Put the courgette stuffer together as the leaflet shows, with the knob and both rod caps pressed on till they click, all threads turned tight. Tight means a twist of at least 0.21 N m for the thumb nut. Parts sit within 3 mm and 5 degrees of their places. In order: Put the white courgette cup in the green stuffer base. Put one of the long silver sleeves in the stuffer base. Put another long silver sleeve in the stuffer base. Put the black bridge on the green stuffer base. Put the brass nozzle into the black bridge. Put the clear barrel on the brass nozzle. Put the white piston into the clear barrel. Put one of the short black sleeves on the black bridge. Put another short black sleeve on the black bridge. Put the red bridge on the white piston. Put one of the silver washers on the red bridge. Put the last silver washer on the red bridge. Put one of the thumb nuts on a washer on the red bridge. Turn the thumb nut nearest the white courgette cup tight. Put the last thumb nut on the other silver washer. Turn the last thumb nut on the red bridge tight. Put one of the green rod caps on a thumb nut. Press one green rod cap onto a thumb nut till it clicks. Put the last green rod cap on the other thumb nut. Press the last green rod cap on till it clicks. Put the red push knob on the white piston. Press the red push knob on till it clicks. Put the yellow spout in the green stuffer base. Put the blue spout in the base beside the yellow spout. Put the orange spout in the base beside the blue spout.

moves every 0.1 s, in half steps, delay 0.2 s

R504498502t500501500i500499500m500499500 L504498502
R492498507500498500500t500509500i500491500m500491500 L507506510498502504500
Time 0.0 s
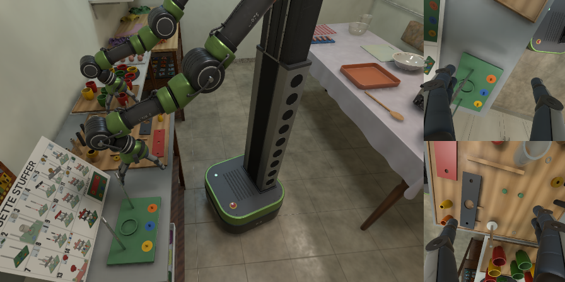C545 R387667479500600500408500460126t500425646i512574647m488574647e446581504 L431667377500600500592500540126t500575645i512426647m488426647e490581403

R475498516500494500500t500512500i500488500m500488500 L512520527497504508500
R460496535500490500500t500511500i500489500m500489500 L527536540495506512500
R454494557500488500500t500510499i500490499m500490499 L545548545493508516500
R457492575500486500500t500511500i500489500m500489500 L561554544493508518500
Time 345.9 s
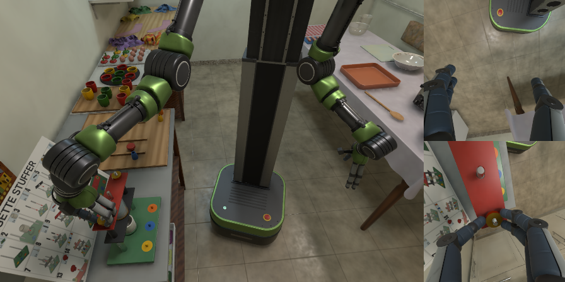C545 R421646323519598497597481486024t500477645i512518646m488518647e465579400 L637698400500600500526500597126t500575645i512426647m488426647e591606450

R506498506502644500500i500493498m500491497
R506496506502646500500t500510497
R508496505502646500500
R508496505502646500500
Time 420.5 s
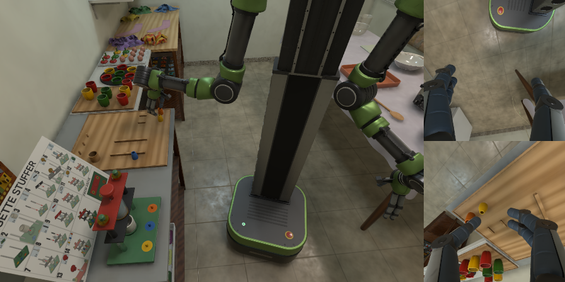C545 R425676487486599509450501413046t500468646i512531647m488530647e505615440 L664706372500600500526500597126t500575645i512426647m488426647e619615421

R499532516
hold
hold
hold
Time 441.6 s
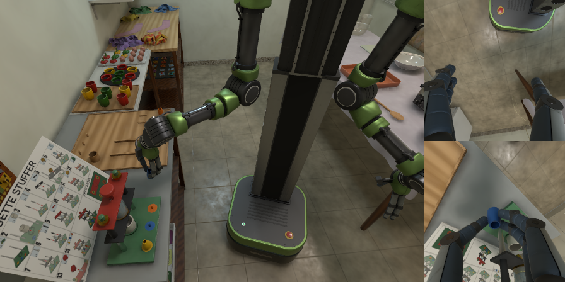C545 R436675383489599487577500436015t500482645i512514646m488513647e522617433 L664706372500600500526500597126t500575645i512426647m488426647e619615421

R511502362498526498500
R502512370500526498500t500506498
R495524383500526498500t500507498m500493497
R494534411500520500500
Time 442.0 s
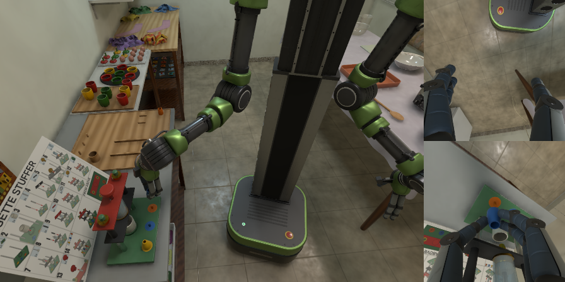C545 R439674360488599488566499425015t500482645i512514646m488513647e512615421 L664706371500600500526500597126t500575645i512426647m488426647e619615421

R495540448498514500500
R498534476
R500522494
Rt500505498i500497499m500495498
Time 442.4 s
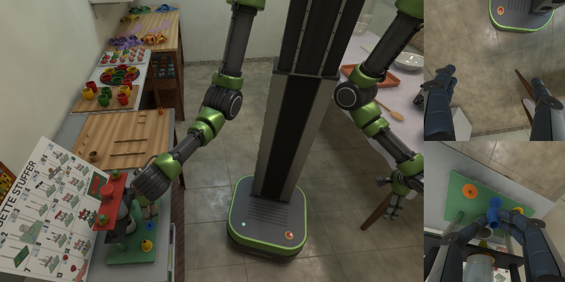C545 R438680344487599490556499417015t500481645i512514646m488513646e503610405 L664707371500600500526500597126t500575645i512426647m488426647e619615421

hold
Rt500505499
hold
hold
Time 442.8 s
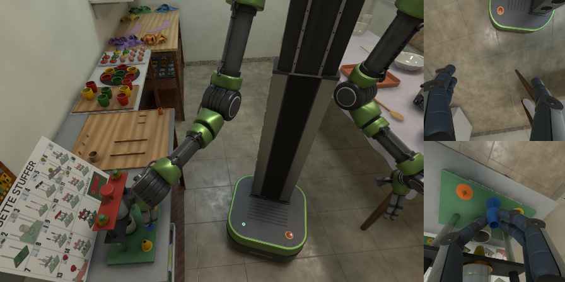C545 R438682343487599490555499417015t500481645i512514646m488513646e503610404 L664706372500600500526500597126t500575645i512426647m488426647e619615421

R500506502502500494500
R498514502503500490500
R498522502503500490500
R498526502
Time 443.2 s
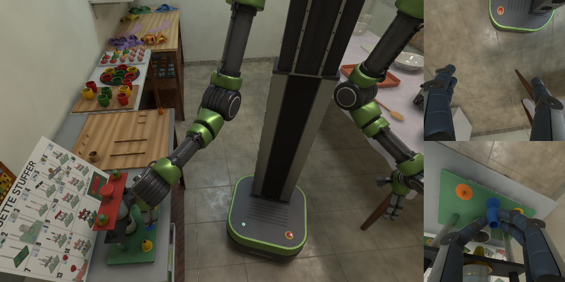C545 R438683343487599490555499417015t500481645i512514646m488513646e503610404 L664706371500600500526500597126t500575645i512426647m488426647e619615421

R500526502
R502522502500500498500
hold
hold
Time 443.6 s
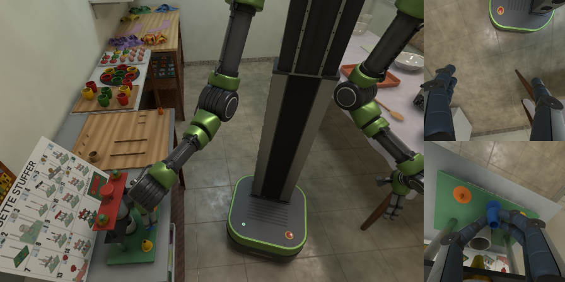C545 R438687343492599491555497417015t500481645i512514646m488513646e500609402 L664706371500600500526500597126t500575645i512426647m488426647e619615421

hold
hold
R500508500
R502514500
R502518500
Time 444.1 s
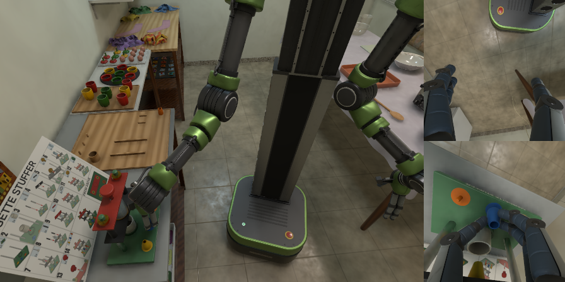C545 R438688343492599491555497417015t500481645i512514646m488513646e500608401 L664706371500600500526500597126t500575645i512426647m488426647e619615421

R502516502
R502512502
hold
hold
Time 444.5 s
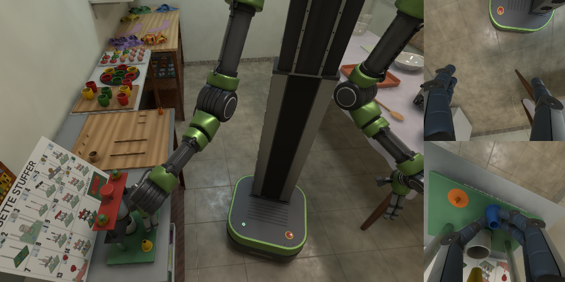C545 R438691343492599491555497417015t500481645i512514646m488513646e499608400 L664706371500600500526500597126t500575645i512426647m488426647e619615421

Rt500506498
Rt500507498i500496499m500494498
Rt500508497
Rt500504499i500498499m500497499
Rt500499500i500499500m500499500
Rt500498500i500502500m500501500
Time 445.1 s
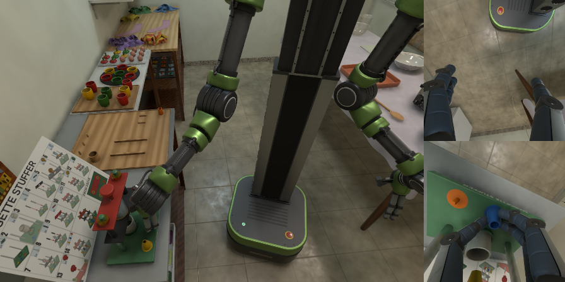C545 R438692343492599491555497417016t500481645i512515646m488513647e499608400 L664707371500600500526500597126t500575645i512426647m488426647e619615421

Rt500497500i500503500m500503500
Rt500496500i500504500m500504500
hold
Ri500502500
Rt500501500i500502500m500504500
Ri500502500m500504500
Rt500501500i500502500
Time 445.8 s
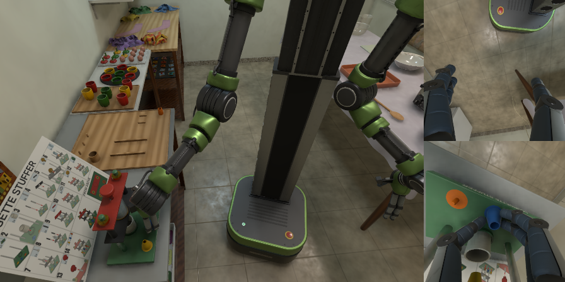C545 R438692343492599491555497417024t500477645i512519646m488517647e499608400 L664706371500600500526500597126t500575645i512426647m488426647e619615421

R500498502
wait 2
R500478502t500493500i500507500m500507500
R502456506500502500500
R508438527500510500500
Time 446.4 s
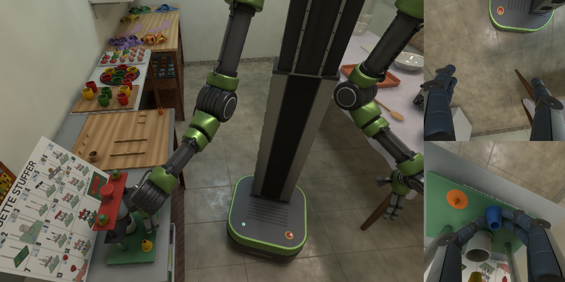C545 R438692343492599491555497417026t500478645i512521646m488521647e499608400 L664706371500600500526500597126t500575645i512426647m488426647e619615421

R514432555500518500500
R520438589500526502500
R525452616502532502500
R525464634502536502500
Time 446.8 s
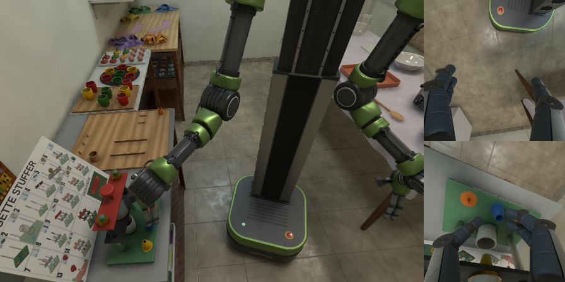C545 R439683348492599492550497414039t500471645i512527646m488528647e502610405 L664706371500600500526500597126t500575645i512426647m488426647e619615421

R523474640502538500500
R519478644502538500500
R515482643502538500500
R511486645502538502500
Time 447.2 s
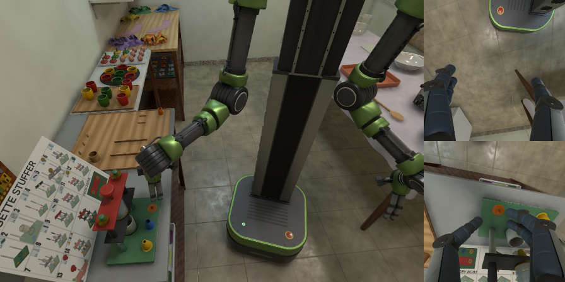C545 R443677369489599494532498405040t500471645i512527646m488528647e510615419 L664706372500600500526500597126t500575645i512426647m488426647e619615421

R509488645502538502500
R507488645502538502500
R503490644504538502500
R501490644504538500500
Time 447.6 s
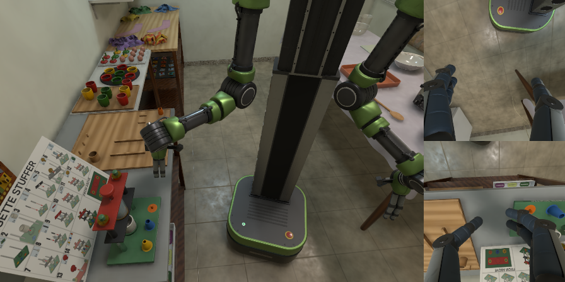C545 R444674395487599497509498400040t500471645i512527646m488528647e521617432 L664706371500600500526500597126t500575645i512426647m488426647e619615421

R497492646504538500500
R493492646502538502500
R491494644502538502500
R489496644502538502500
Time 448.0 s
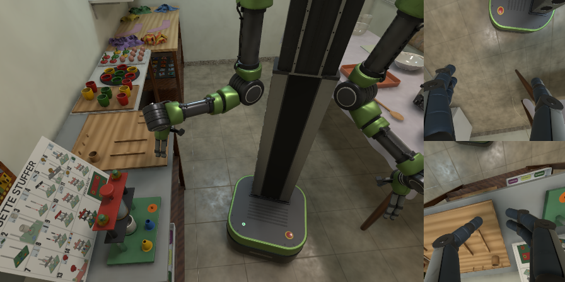C545 R444673416487599500490499401040t500471645i512527646m488528647e526617435 L664706372500600500526500597126t500575645i512426647m488426647e619615421

R485496643504538502500
R481498645504538502500
R477498645504538502500
R473500643504538502500
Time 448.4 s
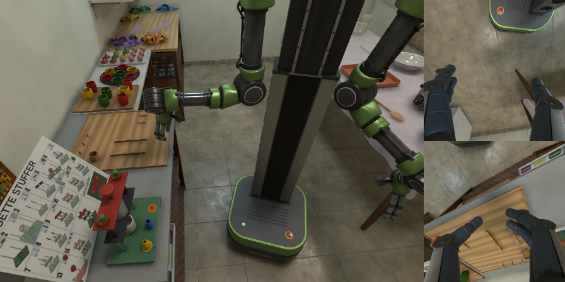C545 R442672439487599504469499405040t500471645i512527646m488528647e529617435 L664706372500600500526500597126t500575645i512426647m488426647e619615421

R471500642504538502500
R467502642502538502500
R465502642502538500500
R461504642502538500500
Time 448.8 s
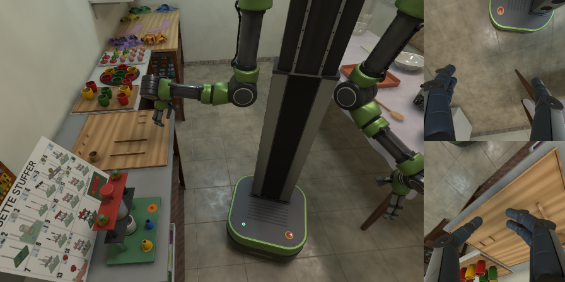C545 R438673462487599507450500414040t500471645i512527646m488528647e523617433 L664706372500600500526500597126t500575645i512426647m488426647e619615421

R457506642504538500500
R455510639504538502500
R453514635504538502500
R454522623502534502500
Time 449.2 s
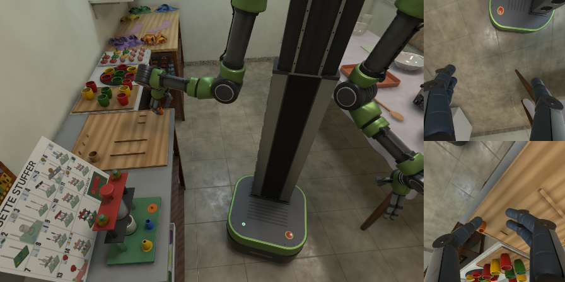C545 R431674485489599510432500426040t500471645i512527646m488528647e510616438 L664706372500600500526500597126t500575645i512426647m488426647e619615421

R457530607502532502500
R471538574502524502500
R483540541
R495530516
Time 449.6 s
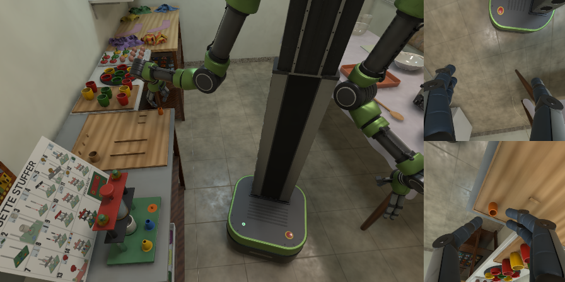C545 R424678505490599513419500441040t500471645i512527646m488528647e493611448 L664706372500600500526500597126t500575645i512426647m488426647e619615421

hold
R502504500500502500500
hold
hold
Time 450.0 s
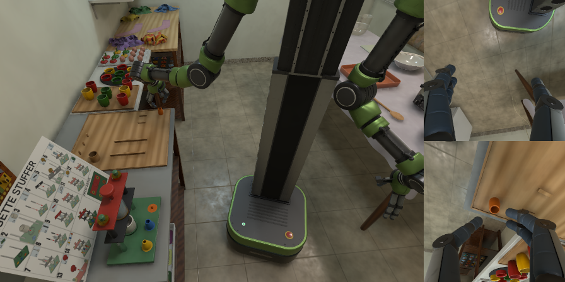C545 R423683508490598514417500444040t500471645i512527646m488528647e488608451 L664706372500600500526500597126t500575645i512426647m488426647e619615421

hold
R502514500
R502528500
R502544500
R500550500
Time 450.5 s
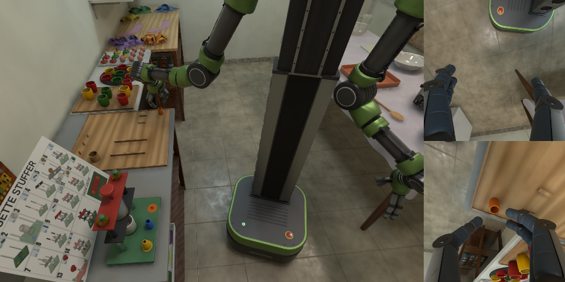C545 R422683508491599514417500445040t500471645i512527646m488528647e488608452 L664706372500600500526500597126t500575645i512426647m488426647e619615421

R502548500
R502540500
R502524500
hold
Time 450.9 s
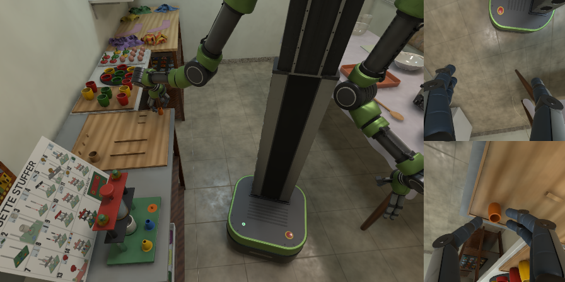C545 R422691508491599514417500445040t500471645i512527646m488528647e485607453 L664706372500600500526500597126t500575645i512426647m488426647e619615421

hold
hold
hold
hold
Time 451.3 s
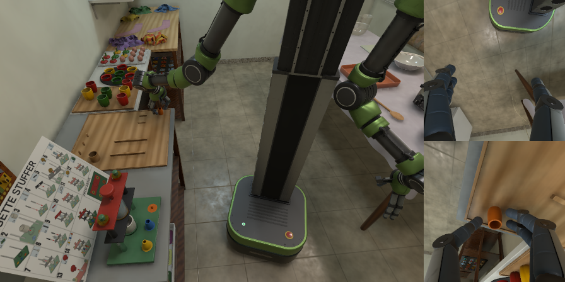C545 R422694508491599514417500445040t500471645i512527646m488528647e484606454 L664706372500600500526500597126t500575645i512426647m488426647e619615421

hold
R502500498
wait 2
Rt500504500i500496500m500495500
hold
Rt500504500m500495500
Rt500504500i500496500m500495500
Rt500504500i500496500m500495500
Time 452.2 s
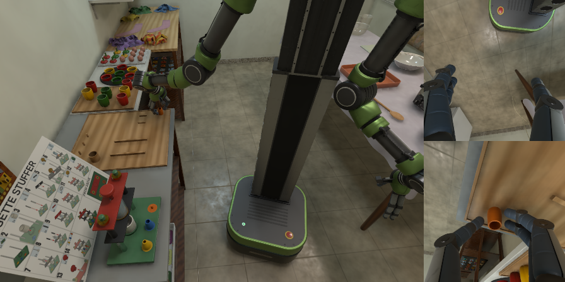C545 R422694508491599514417500445033t500474645i512524646m488524647e484606454 L664706372500600500526500597126t500575645i512426647m488426647e619615421

Rt500504500m500495500
Rt500504500i500496500m500495500
Rt500504500i500496500m500495500
Rt500504500m500495500
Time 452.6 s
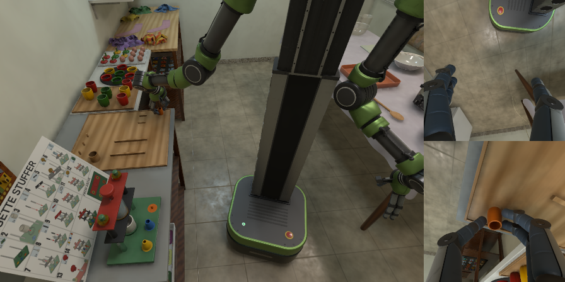C545 R422694508491599514417500445024t500478645i512521646m488519647e484606454 L664706372500600500526500597126t500575645i512426647m488426647e619615421

Rt500504501i500496501m500495500
Rt500501500i500501500m500499499
Rt500503498i500498499m500497498
Rt500507497i500496498m500494498
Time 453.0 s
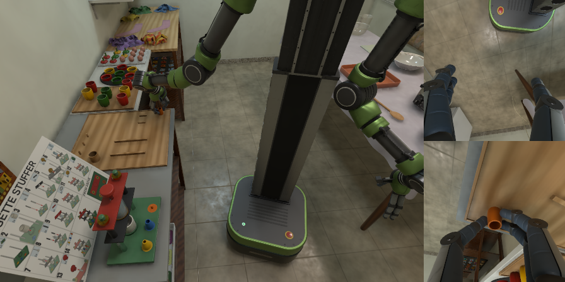C545 R422694508491599514417500445018t500481646i512518647m488515647e484606454 L664706372500600500526500597126t500575645i512426647m488426647e619615421

Rt500508497i500494498m500493498
Rm500493498
Ri500494498
Rt500508497
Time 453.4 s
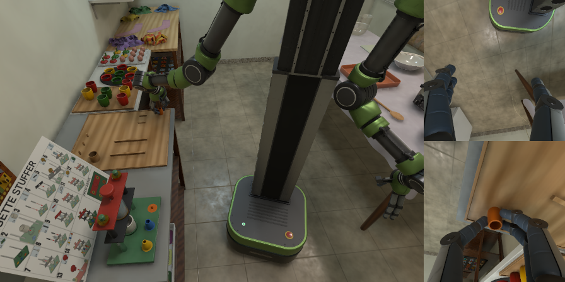C545 R422694508491599514417500445017t500482645i512517646m488515647e484606454 L664706372500600500526500597126t500575645i512426647m488426647e619615421

hold
Rm500493498
hold
R502494498
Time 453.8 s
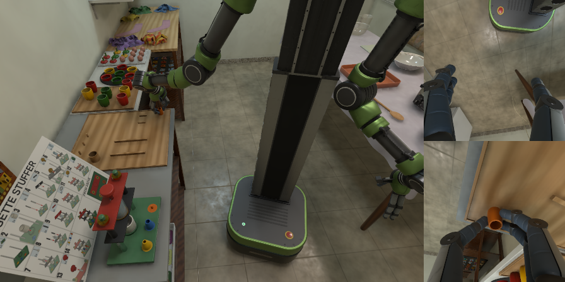C545 R422694508491599514417500445016t500483645i512517646m488515647e484606454 L664706372500600500526500597126t500575645i512426647m488426647e619615421

R502478496500498500500
R503460490500494500500
R506446462500482500500
R509444428500472500500
